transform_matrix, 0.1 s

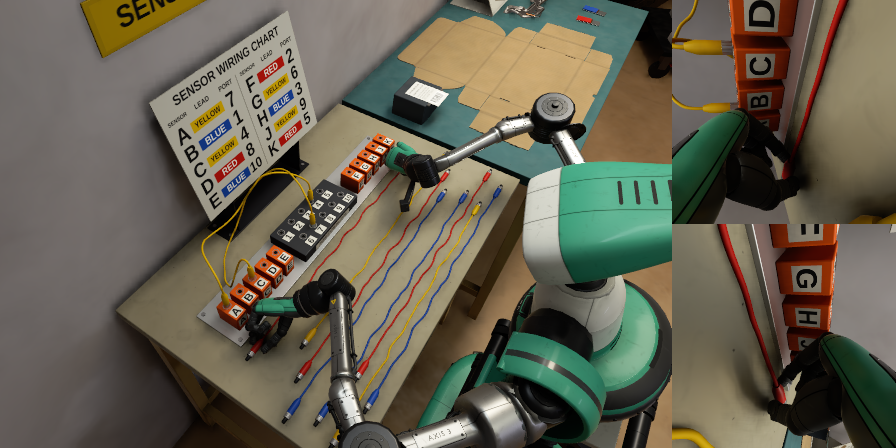R 585 -307 863, 1 -73 -69, 100 0 1, 7, tips 15 31 124, 15 63 126, 7 43 74, -10 41 66, -22 39 60. L 585 345 862, 1 73 -68, -100 0 -1, 7, tips 14 -31 125, 15 -63 126, 7 -44 74, -10 -40 66, -21 -39 59. Base. Camera 224 624 1805, 34 -53 -78, -83 -55 2
right matrix: 0.003 1.000 0.009 0.585 0.687 0.005 -0.726 -0.307 -0.726 0.009 -0.687 0.863; gripper: 0.007; thumb: 0.015 0.031 0.124; index: 0.015 0.063 0.126; middle: 0.007 0.043 0.074; ring: -0.010 0.041 0.066; little: -0.022 0.039 0.060
left matrix: 0.012 -1.000 0.006 0.585 -0.684 -0.004 0.729 0.345 -0.729 -0.013 -0.684 0.862; gripper: 0.007; thumb: 0.014 -0.031 0.125; index: 0.015 -0.063 0.126; middle: 0.007 -0.044 0.074; ring: -0.010 -0.040 0.066; little: -0.021 -0.039 0.059
base: 0.000 0.000 0.000

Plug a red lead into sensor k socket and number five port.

right matrix: 0.001 1.000 0.007 0.585 0.688 0.004 -0.726 -0.307 -0.726 0.006 -0.688 0.861; gripper: 0.000; thumb: 0.015 0.036 0.124; index: 0.016 0.055 0.125; little: -0.021 0.039 0.059
left matrix: 0.007 -1.000 0.001 0.585 -0.688 -0.004 0.726 0.345 -0.726 -0.005 -0.688 0.861; gripper: 0.000; thumb: 0.015 -0.037 0.125; index: 0.016 -0.057 0.126; little: -0.021 -0.038 0.059
